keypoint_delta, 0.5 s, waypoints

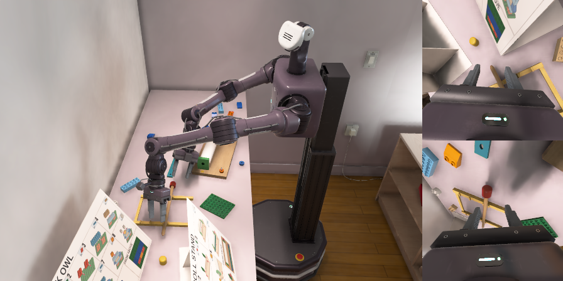R -150 1095 1198, -27 85 -45, 90 39 18, 55. L -222 1072 926, -1 87 -49, -77 30 56, 56. Base. Camera 1177, 0 60 80, 100 1 0

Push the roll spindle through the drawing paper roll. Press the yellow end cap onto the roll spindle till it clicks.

R466529496499516528508497493 L520528449482471449508491490 B500500500
